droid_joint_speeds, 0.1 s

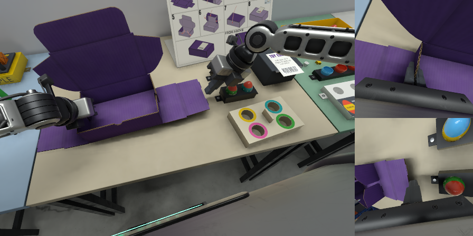R joints 62 64 -80 104 90 -56 35, 439 -231 53, 15 41 -90, 1 -91 -41, 0. L joints 73 46 -104 108 34 -54 83, 490 156 21, 55 -12 -83, -6 -99 11, 2. Torso joints 418. Base. Head -17 57. Camera 106 -21 478, 52 -16 -84, -30 -96 0

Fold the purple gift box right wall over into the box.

[0.02, -0.05, -0.04, 0.06, -0.09, 0.03, 0.14, 1.00, 0.00, 0.00, 0.00, 0.00, 0.00, 0.00, 0.00, 1.00, 0.001, 0.000, 0.000, 0.00, 0.00, 0.00]
